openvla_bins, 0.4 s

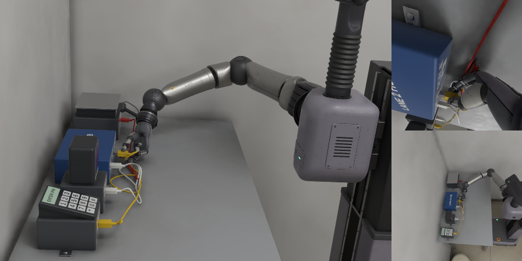R -200 63 1517, -48 36 -80, 19 93 31, 7, tips 8 28 105, 20 45 105, 7 50 106, -8 36 47. Base. Camera 649, 6 -93 -35

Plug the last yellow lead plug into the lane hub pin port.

138 129 128 117 138 124 0 128 128 128 128 128 128 128 128 128 128 128 128 128 128 128
